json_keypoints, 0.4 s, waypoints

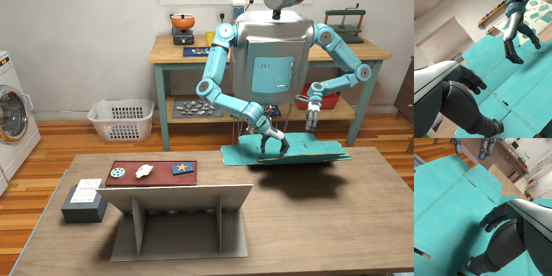R 516 -62 818, 0 0 -100, 8 100 0, 64, tips 15 7 124, 21 86 126, 4 86 125. L 381 140 842, 52 -20 -83, -81 19 -56, 65, tips 15 -7 125, 21 -86 126, 4 -87 125. Base. Camera 1522 -397 1592, -82 4 -57, 5 100 0
{"right": {"points": [516.1, -63.0, 937.8, 512.7, -104.4, 817.6, 519.7, -20.6, 817.9], "thumb": [15.1, 7.3, 124.4], "index": [21.4, 86.4, 125.5], "middle": [4.5, 86.4, 125.0]}, "left": {"points": [318.7, 164.5, 941.3, 346.8, 148.1, 818.2, 415.4, 131.8, 865.4], "thumb": [15.3, -6.6, 124.5], "index": [20.8, -86.3, 125.9], "middle": [3.6, -86.7, 125.4]}, "base": [0.0, 0.0, 0.000]}

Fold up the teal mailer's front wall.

{"right": {"points": [516.1, -63.1, 937.5, 512.8, -104.7, 817.4, 519.8, -20.7, 817.7], "thumb": [15.2, 6.9, 124.4], "index": [21.2, 86.0, 125.6], "middle": [4.5, 86.2, 125.0]}, "left": {"points": [257.8, 100.1, 914.4, 309.9, 97.9, 798.4, 369.5, 82.3, 856.2], "thumb": [15.4, -6.6, 124.5], "index": [21.1, -86.1, 125.9], "middle": [3.6, -86.1, 125.5]}, "base": [-0.1, 0.0, 0.000]}
